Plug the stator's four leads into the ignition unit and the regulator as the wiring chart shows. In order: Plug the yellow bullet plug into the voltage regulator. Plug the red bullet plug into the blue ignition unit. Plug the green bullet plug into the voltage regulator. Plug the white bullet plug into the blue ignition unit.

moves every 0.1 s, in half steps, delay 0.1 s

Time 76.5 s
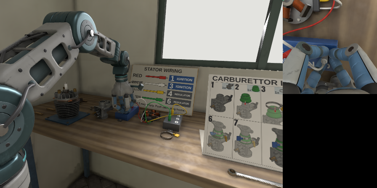C514 R482566423509599513410514458007t500485656i509500654m500510654r480500657e457486348

Ri488500493m500488494r519500491
Rt500512494m500487493r520500490
R499522496
R499508496m500488493
R497496497
R497492497
R499494496
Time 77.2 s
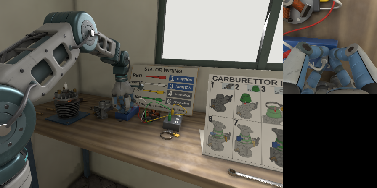C514 R482566423509599511410513458007t500485656i509500654m500510654r480500657e457486348

Rt500511495m500489494r520500491
Ri489500494r519500491
Rt500510495i490500494m500490494
R499498499t500506497i496500497m500495497r513500494
Rt500498499i506500501m500505501r505500497
Rt500490501i516500503m500515503r495500500
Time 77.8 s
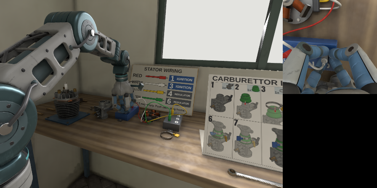C514 R482566423509599511410513458008t500484657i510500654m500511655r479500658e457486348

R500494497t500493501i513500503m500512503r497500500
R501488499t500487501i515500502m500514502r491500500
R500480500t500494500i508500501m500508501r495500500
R497464500t500488500i513500500m500513500r488500500
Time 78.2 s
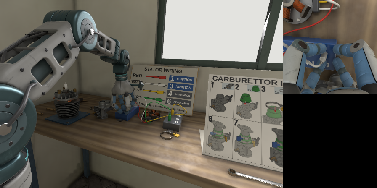C514 R482564423509599511410513458034t500472658i525500657m500525657r473500658e457485347

R497446497501500499500i510500500m500510500
R496426490506500497500
R490414481514498495500e484464446
R488410470531498489500
